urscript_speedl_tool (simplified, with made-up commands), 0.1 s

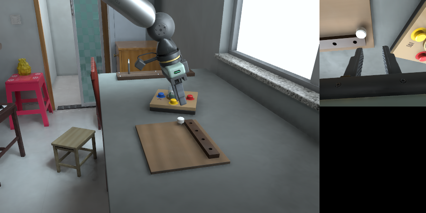R 68 297 759, 29 95 7, -23 0 97, 34. Base. Camera 383, 1 39 92, 100 -1 0

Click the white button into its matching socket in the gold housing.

speedl(in_tool([0.020, -0.036, 0.086, 0.00, 0.00, 0.00]), a=5)
rq_move(177)
set_base([0.000, 0.000, 0.00])
